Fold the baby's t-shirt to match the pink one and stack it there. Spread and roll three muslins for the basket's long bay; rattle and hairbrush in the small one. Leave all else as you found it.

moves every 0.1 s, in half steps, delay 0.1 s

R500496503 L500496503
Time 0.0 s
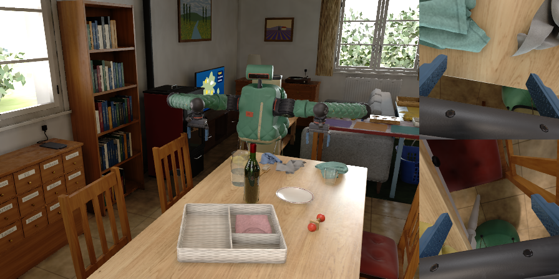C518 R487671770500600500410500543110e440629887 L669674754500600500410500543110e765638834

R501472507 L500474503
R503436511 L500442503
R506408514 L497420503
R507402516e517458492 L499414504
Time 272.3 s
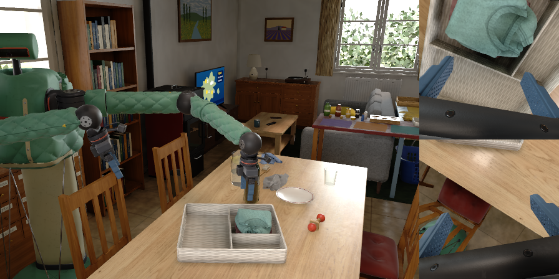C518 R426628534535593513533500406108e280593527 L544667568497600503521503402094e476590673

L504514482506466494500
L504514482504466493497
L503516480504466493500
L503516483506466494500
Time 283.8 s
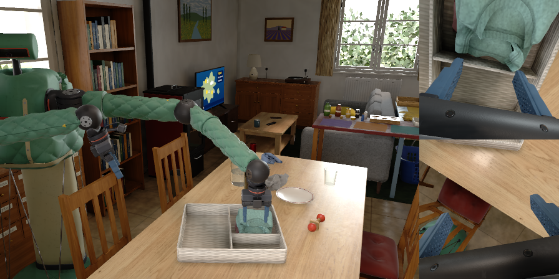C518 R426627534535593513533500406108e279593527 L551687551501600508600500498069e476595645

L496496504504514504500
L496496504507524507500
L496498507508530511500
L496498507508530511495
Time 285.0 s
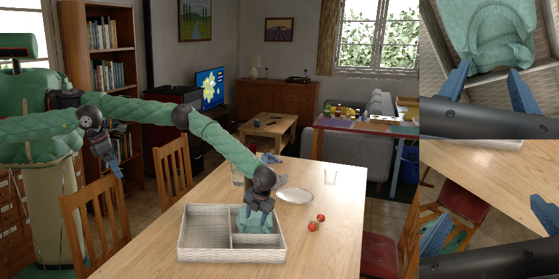C518 R426627534536593513533500406108e279593527 L551688553491596527582523448053e474598632

L496496510508532511500
L497496508508532511497
L497496508510530510500e482522431
L497496508510530510497e482522431
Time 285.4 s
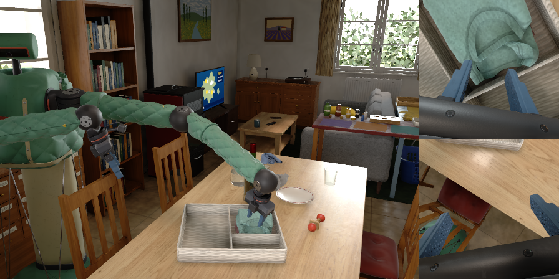C518 R426627534535593513533500406108e279593527 L551689555490593536563534430047e473599627

L497494508508530511500e480520435
L496496507508530511497
L499496507510530510500
L499496510510530510497
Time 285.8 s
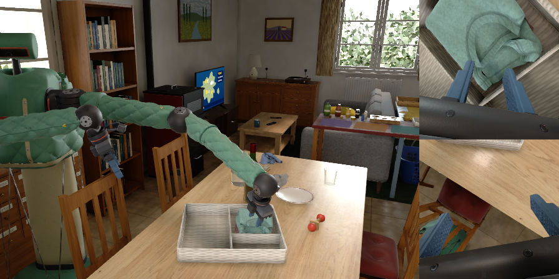C518 R426627534536593513533500406108e279593527 L551689556492589544543543421041e472599622

L497496508508532511500
L497496508508530511497
L499496507510530510500
L499496507510530510497
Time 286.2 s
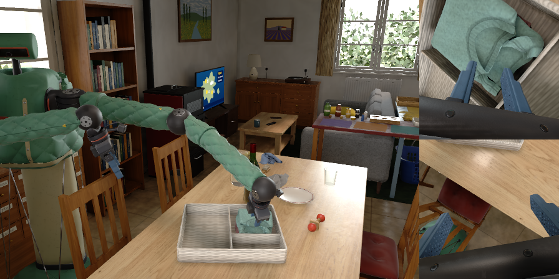C518 R426627534535593513533500406108e280593527 L552689557495586551524550417035e471600619

L500496508508530511500
L500498508507528510500
L499504510506518506500
L496510510
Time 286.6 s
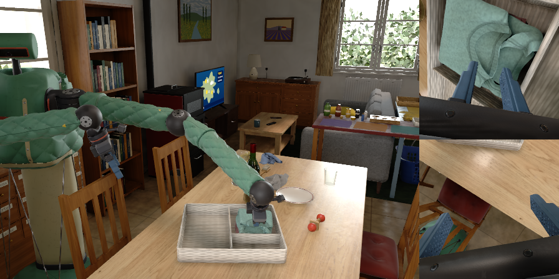C518 R426627534536593513533500406108e280593527 L552690558501582557499557418032e470601617

L496514510
L497516508499500499500
L497516508
L494512508
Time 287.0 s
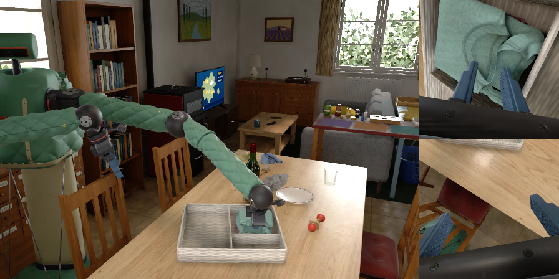C518 R426627534535593513533500406108e280593527 L552694559502582557498557418032e470603617

L494506506
L496498504
hold
hold
hold
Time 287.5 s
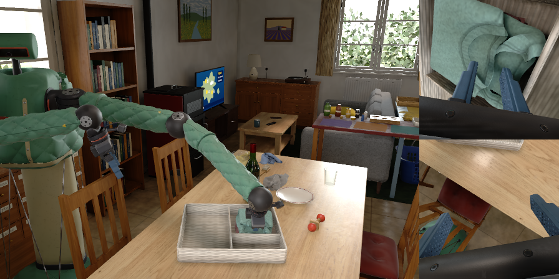C518 R426627534536593513533500406108e279593527 L552696560502582557498557418032e470604617

L496498504
L496502504
L497502506
L496502507
L496500510
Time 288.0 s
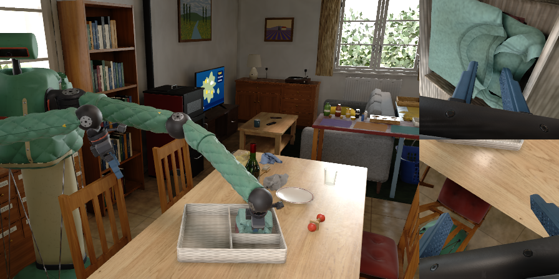C518 R426627534535593513533500406108e280593527 L552698560502582557498557418032e470604617

L497496514
L497494517e489516469
L497494517e489514469
L497494514
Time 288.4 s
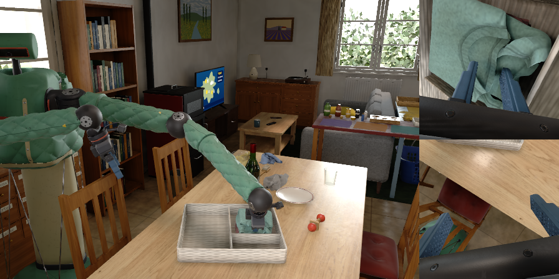C518 R426627534535593513533500406108e280593527 L552699562502582557498557418032e471604619

L497494514500500500495
hold
L496496501500500500490
L494498497
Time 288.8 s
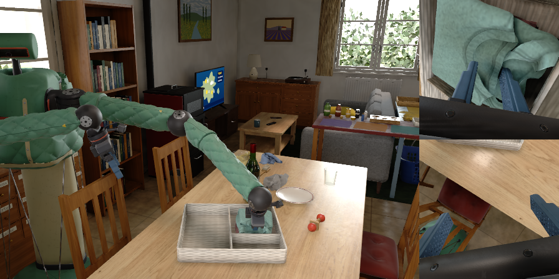C518 R426627534536593513533500406108e279593527 L553698564502582557498557418029e471603621

L494496497500500500494
L496496499
L496496499500500500495
L496496499
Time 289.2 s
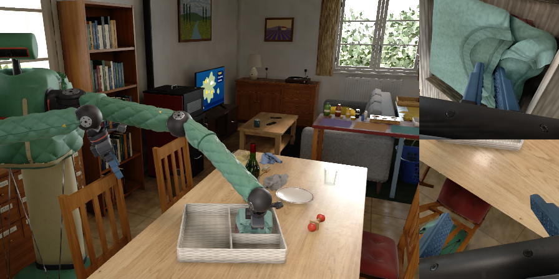C518 R426627534535593513533500406108e280593527 L552699563502582557498557418016e471603619

L496494499500500500497
L497496497
L497496497500500500495
L494496497
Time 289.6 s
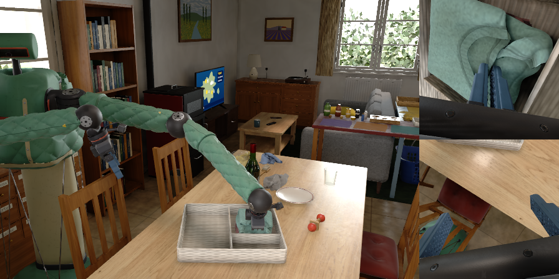C518 R426627534536593513533500406108e280593527 L552699562502582557498557418006e470604618

L494494497
hold
L496494501
hold
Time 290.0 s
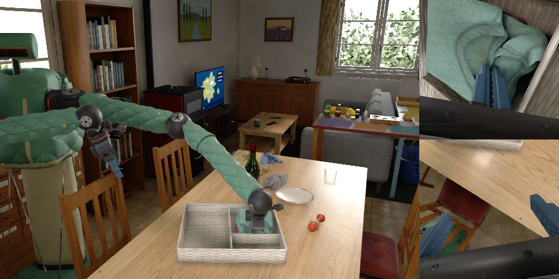C518 R426627534535593513533500406108e280593527 L552700561502582557498557418002e470604616

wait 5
L497492506
hold
hold
L496494501
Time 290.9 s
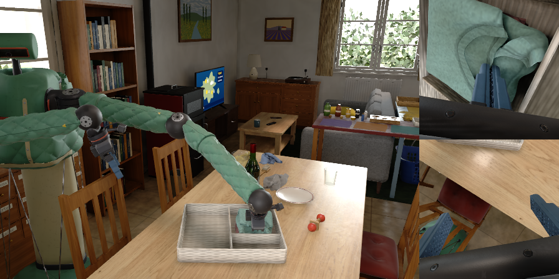C518 R426627534536593513533500406108e280593527 L552699561502582557498557418002e470604617

hold
L496490499
L496486496
L494484494
